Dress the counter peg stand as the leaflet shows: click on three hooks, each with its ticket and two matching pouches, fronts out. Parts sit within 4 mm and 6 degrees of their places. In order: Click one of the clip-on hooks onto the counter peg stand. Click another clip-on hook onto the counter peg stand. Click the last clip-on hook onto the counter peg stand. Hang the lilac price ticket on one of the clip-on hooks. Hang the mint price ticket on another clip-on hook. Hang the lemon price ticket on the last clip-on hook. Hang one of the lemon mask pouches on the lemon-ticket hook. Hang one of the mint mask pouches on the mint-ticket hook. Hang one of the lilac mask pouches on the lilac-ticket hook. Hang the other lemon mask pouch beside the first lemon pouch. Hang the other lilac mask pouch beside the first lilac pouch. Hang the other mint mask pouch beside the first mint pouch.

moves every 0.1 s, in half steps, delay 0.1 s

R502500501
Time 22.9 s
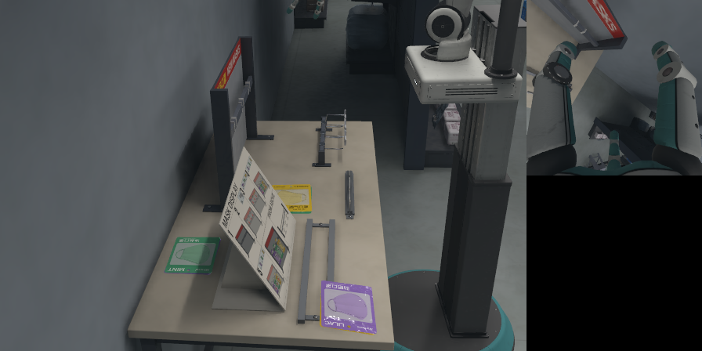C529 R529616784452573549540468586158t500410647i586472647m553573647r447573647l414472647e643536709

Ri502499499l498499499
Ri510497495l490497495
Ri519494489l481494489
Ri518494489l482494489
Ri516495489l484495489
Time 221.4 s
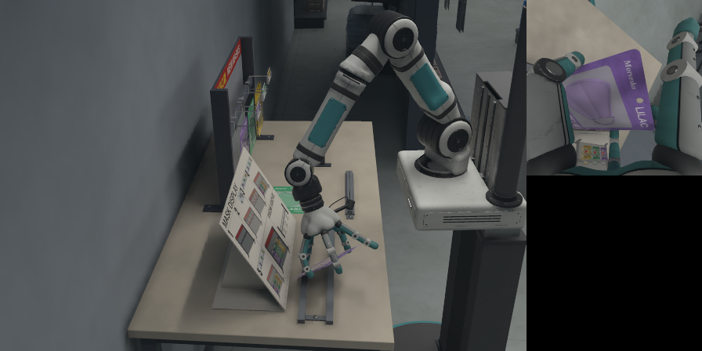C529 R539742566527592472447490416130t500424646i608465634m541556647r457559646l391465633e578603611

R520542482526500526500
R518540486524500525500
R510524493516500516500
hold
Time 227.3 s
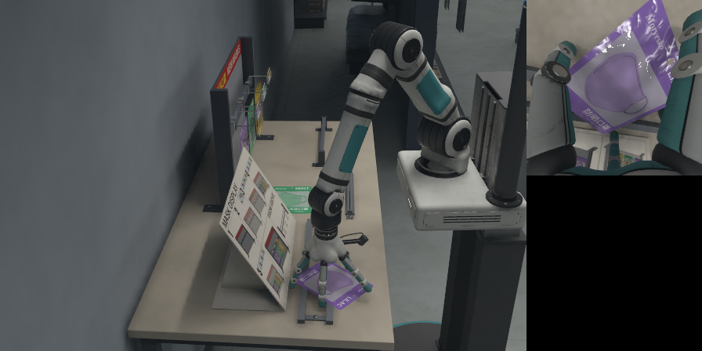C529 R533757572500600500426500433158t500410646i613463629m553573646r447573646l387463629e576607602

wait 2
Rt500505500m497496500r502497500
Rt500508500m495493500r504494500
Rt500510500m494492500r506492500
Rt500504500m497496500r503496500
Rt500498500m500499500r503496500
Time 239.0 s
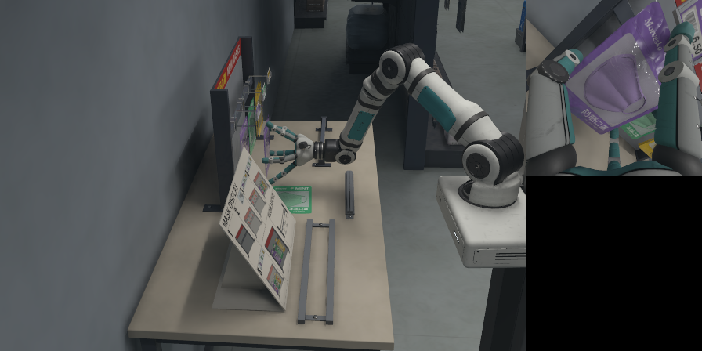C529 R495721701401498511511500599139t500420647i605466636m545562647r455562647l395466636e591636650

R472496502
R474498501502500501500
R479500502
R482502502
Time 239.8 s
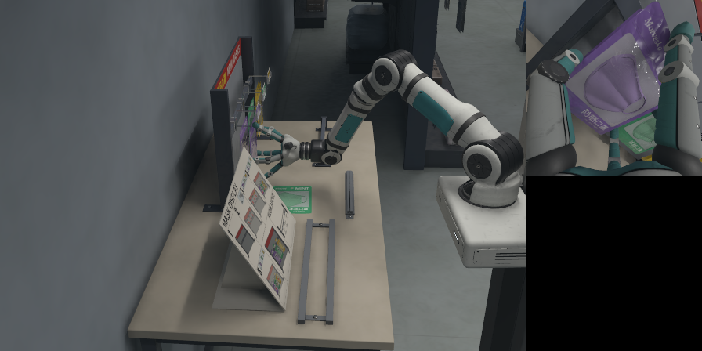C529 R484722702401498511511499599139t500420647i605466636m545562647r455562647l395466636e586641650

R484498501
R493498500
hold
hold
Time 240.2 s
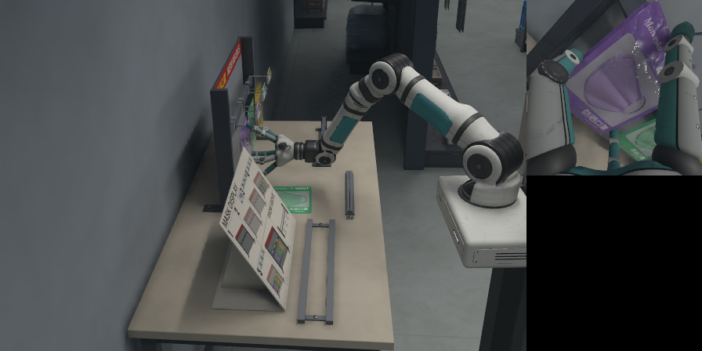C529 R481722703401498511512499599139t500420647i605466636m545562647r455562647l395466636e585642649

R502498497
Rt500501500i502499498r501499500
Ri501500499m499499500r501500500
R501498498t500499500i501500500m500501500r500501500
Rm501501500r499501500
Rt500499500m501501500r498501500
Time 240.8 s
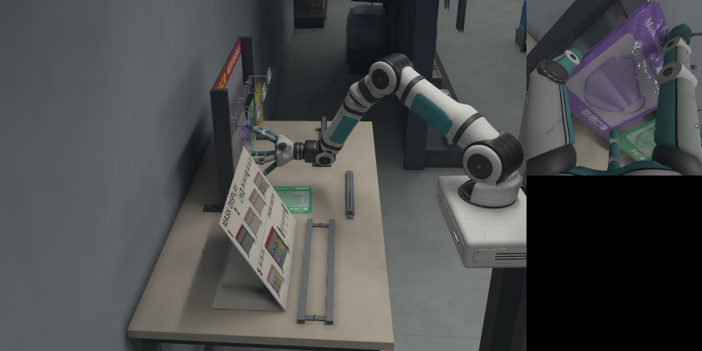C529 R481722703401498512512499599140t500419647i604467637m545562647r455562647l395466636e585643649

Rt500499500i501500500m501501500r498502500
Rt500497500i499500501m502502500r498503500
Rt500493500i502499498m505507500r495507500l497499498
Rt500492500i505498496m507509500r494508500l495498496
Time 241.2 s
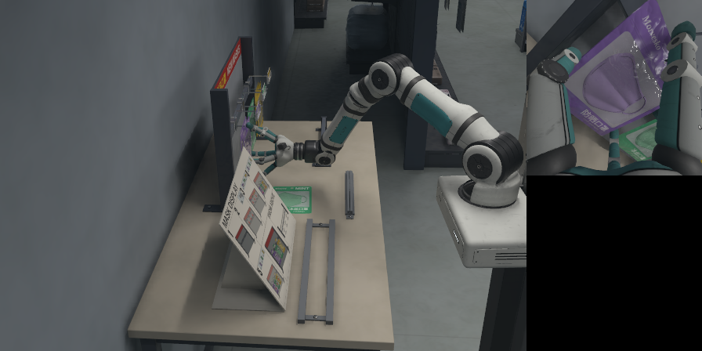C529 R481722703401498512512499599146t500416647i605466637m546564647r453565647l395466636e585643649

Rt500495500i505498496l494498495
Rr498503500
Ri504499496l497499497
Ri504499496
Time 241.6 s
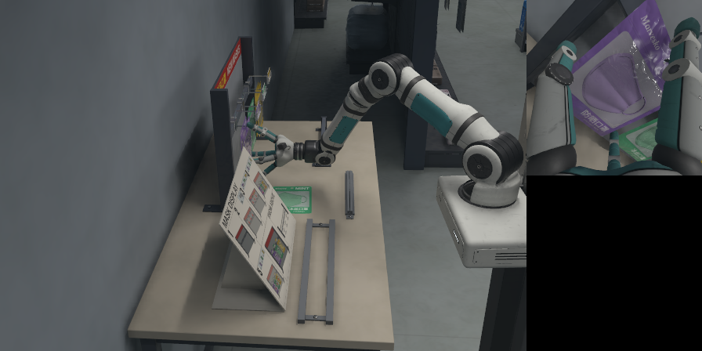C529 R481722703401498512512499599158t500409647i609465633m553573647r447573647l389464631e585643649

Rl498499498
R507498497l497499497
R522498496
R539496494l499499499
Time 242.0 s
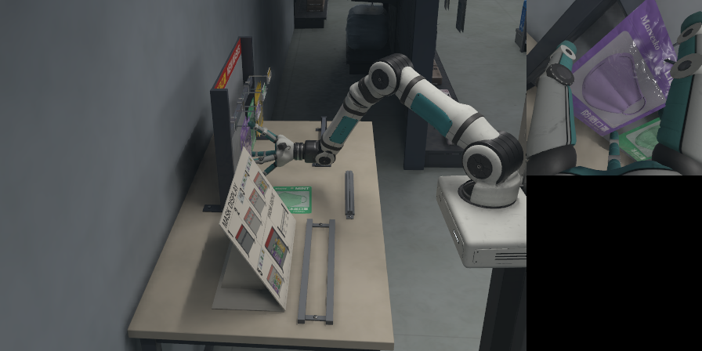C529 R483722702401498512512499599158t500409647i612464630m553573647r447573647l388464630e586642650

R559496490l499499498
R571498490
R574498489
R569498490l498500498
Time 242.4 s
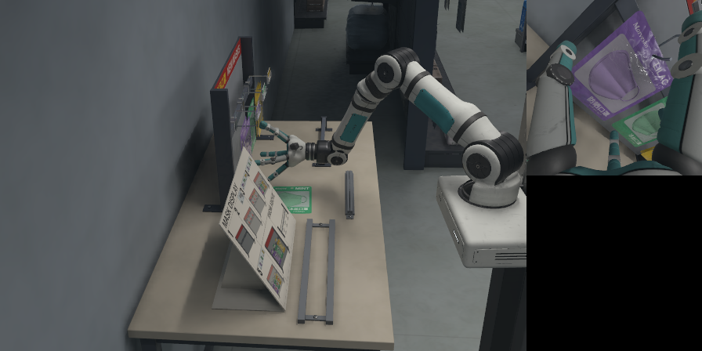C529 R497722701401498512512499599158t500409647i612464629m553573647r447573647l390464632e592637651

R542498493l498500498
R515498496
Rl498499498
Rl498499498
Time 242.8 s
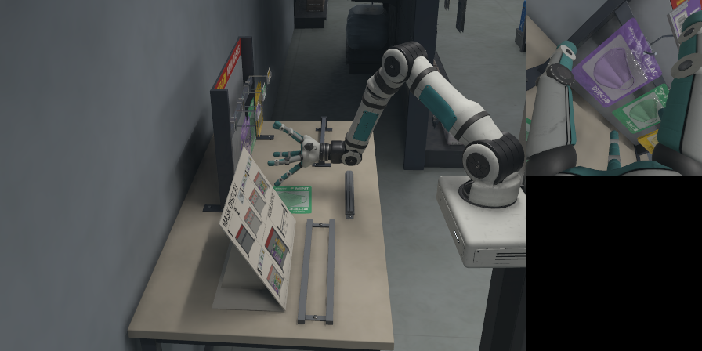C529 R502722700401498512512499599158t500409647i612464629m553573647r447573647l392465634e594635652

hold
hold
R508496499494498498500
R515498496486494495500
R521498498477490494500
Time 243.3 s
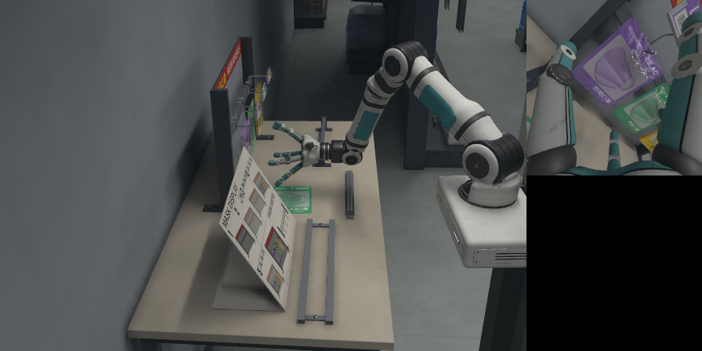C529 R504722700400501509509506599158t500409647i612464629m553573647r447573647l392465634e595634652

R522498496471486492500
R522498496471486489500
R522498496471486486500
R522500496469486485500
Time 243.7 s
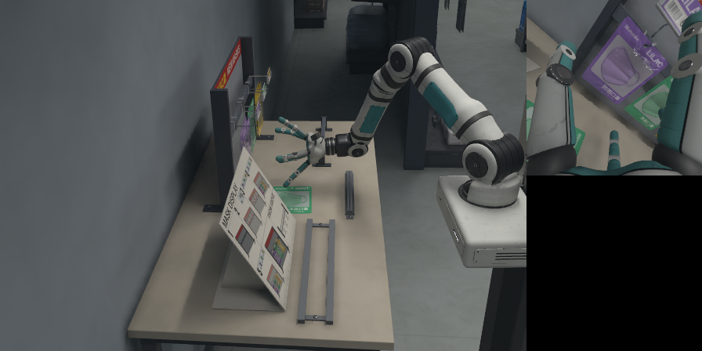C529 R508723699401510497500528596158t500409647i612464629m553573647r447573647l392465634e599632653

R521500498470486483500
R520500497470488481500
R520498497472488477500
R519500494473490476500
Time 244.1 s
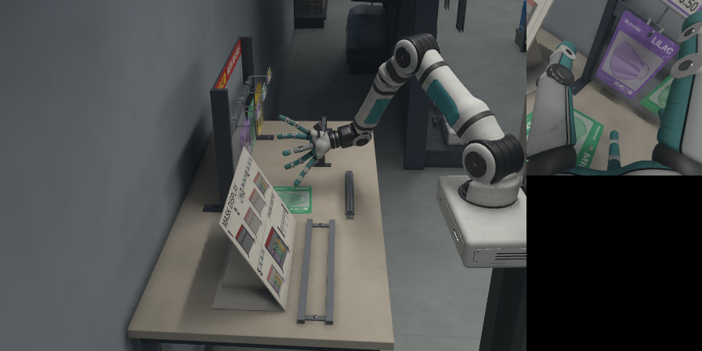C529 R512724698403521486498547588158t500409647i612464629m553573647r447573647l392465634e603629653

R518502496474492474500l496499497
R517500497475492473500
R518500496477494471500
R518500496479496470500l497499497
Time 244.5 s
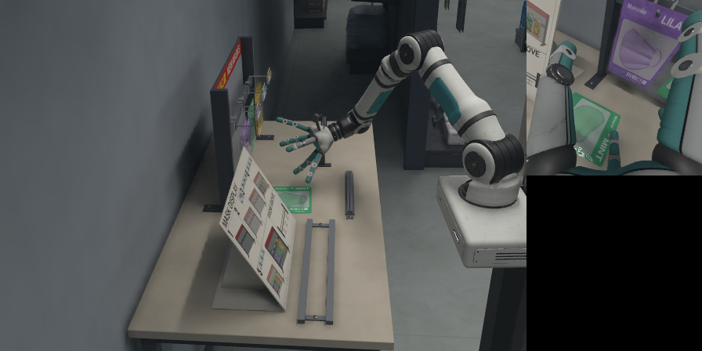C529 R515725698410537475504563578158t500409647i612464629m553573647r447573647l389464631e605627652

R516502494481498469500
R515500496482500467500
R513502495486502465500
R513502495486504465500
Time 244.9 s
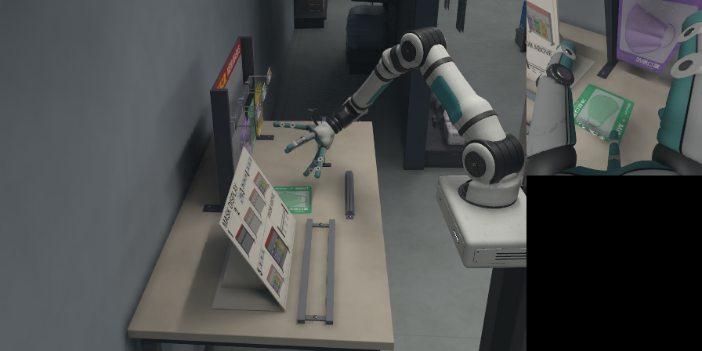C529 R519726697422554469521570569158t500409647i612464629m553573647r447573647l387463629e605624650

R515504493488506465500
R515504493491506464500
R512504494491508464500
R512506494494510464500
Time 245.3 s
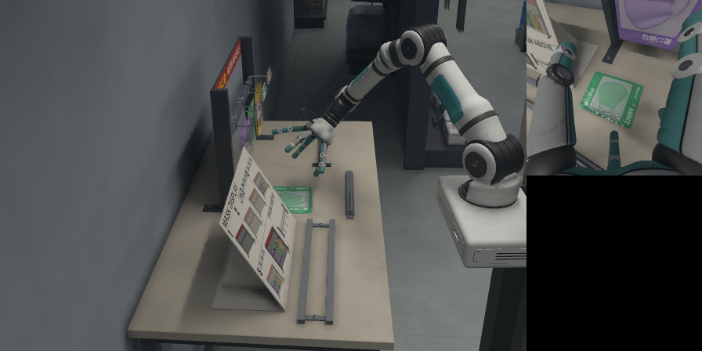C529 R522728696437570468542567561158t500409647i612464629m553573647r447573647l387463629e604622647

R510506493497512463500
R507508493498514464500
R507510493500516466500
R503512492504516466500
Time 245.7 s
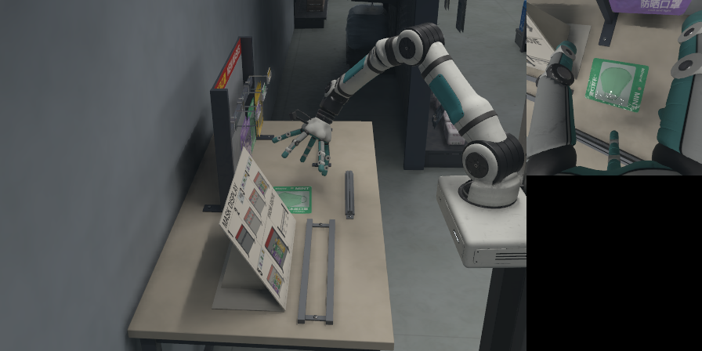C529 R524731695454584472565553555158t500409647i612464629m553573647r447573647l387463629e601620644

R500514493506516467500
R495514494508518469500
R492514494512520469500
R489514495515520472500
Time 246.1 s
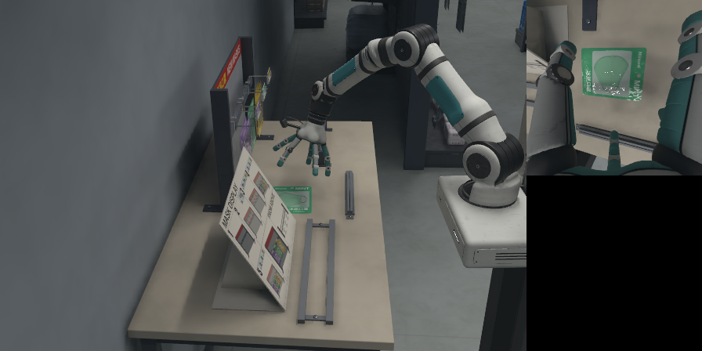C529 R523735695473595482582533547158t500409647i612464629m553573647r447573647l387463629e596621640

R487514493517520473500
R485514494520522475500
R482516494522522479500
R481516496523522482500
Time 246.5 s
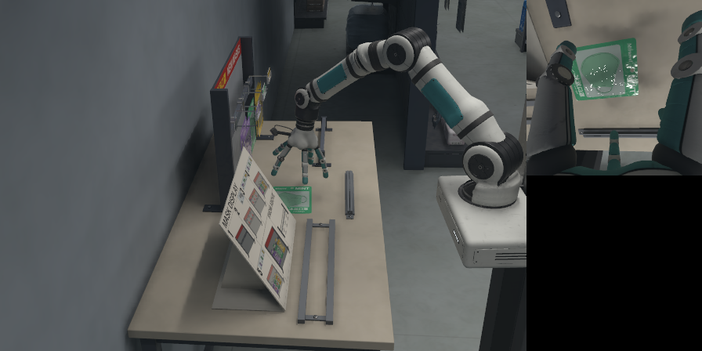C529 R520740694491600501593508535158t500409647i612464629m553573647r447573647l387463629e590622636

R481516496525522486500
R481516496524520490500
R484516496522516494500
R488518499518512496500
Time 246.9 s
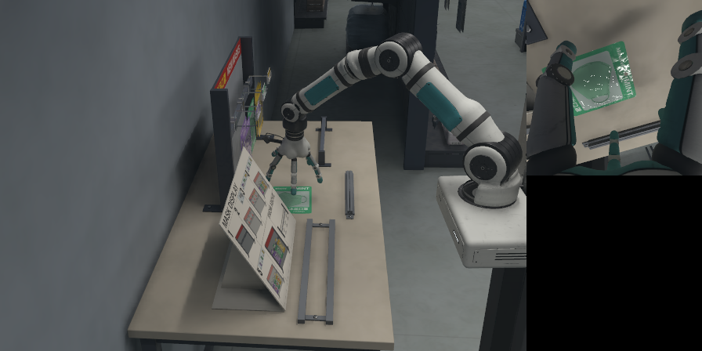C529 R516743694499599517597497523158t500409647i612464629m553573647r447573647l387463629e584624632

R494518498511508498500
R498510499
R501502498
hold
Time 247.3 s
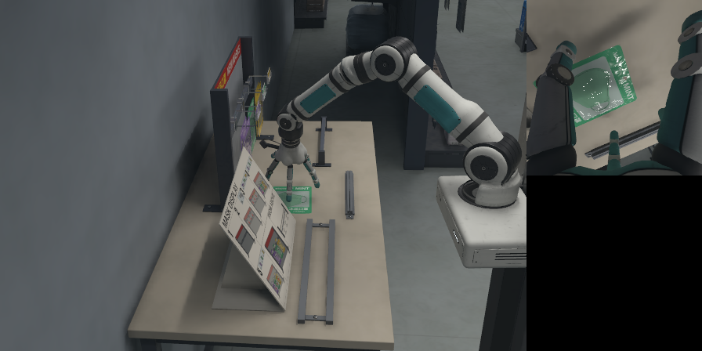C529 R515746694500598522598496519158t500409647i612464629m553573647r447573647l387463629e582626631

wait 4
R503520500501500498500
R503540500
R502542501
R502532501
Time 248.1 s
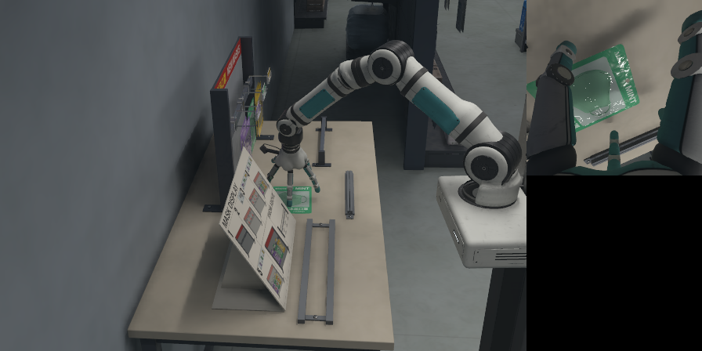C529 R515753695501598522598495519158t500409647i612464629m553573647r447573647l387463629e580629633

R503520500
R502512497
R501506498
R501506498
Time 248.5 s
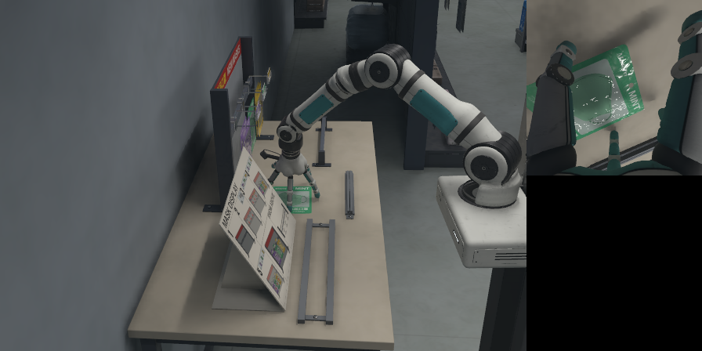C529 R515756695501598522598495519158t500409647i612464629m553573647r447573647l387463629e579631634

R503504500
R503504500
hold
Rl502501502
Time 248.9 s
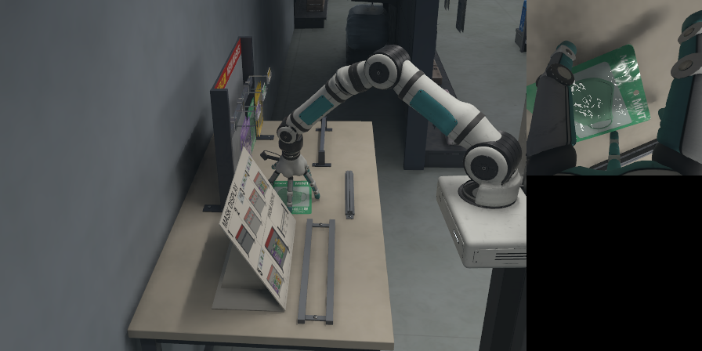C529 R515757695501598521598495519158t500409647i612464629m553573647r447573647l386463628e579632634

hold
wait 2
Rt500504500m498497500r502497500
Rt500508500m496494500r504494500l501501501
Rt500510499m495492499r506492499
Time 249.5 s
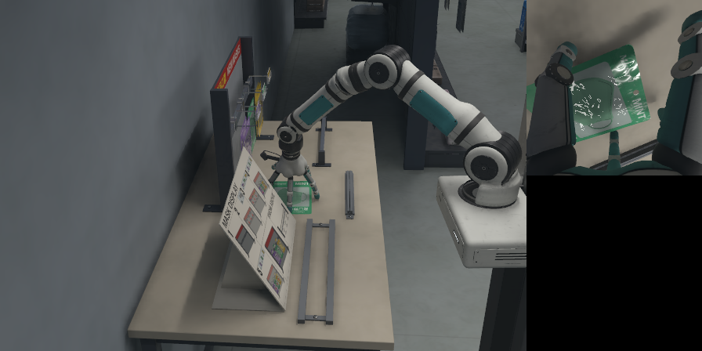C529 R515757695501598521598495519152t500416647i612464629m549568647r450568647l386463628e579632634

Rt500510499m494492499r506492499
Rt500499500m499500500r501500500l502501502
Rt500501501i496501504m499499501r501499501l504501504
Rt500502501i495501504m499498501r501498501l506502505
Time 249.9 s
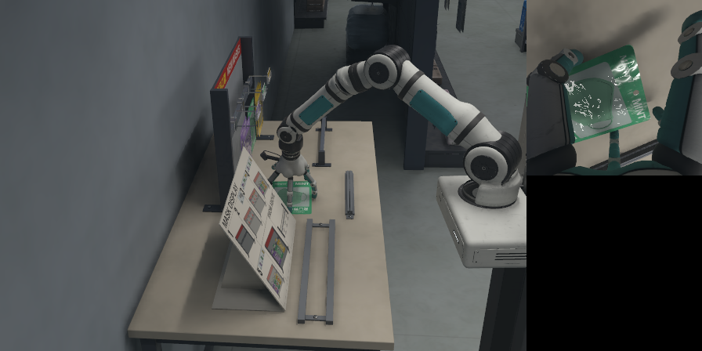C529 R515757695501598521598495519144t500419647i612464630m547565647r453565647l386463628e579632634

Ri494502505l506502505
Rt500502500i495501504l506502505
Rt500502500i495502504m499499500r501498500
hold
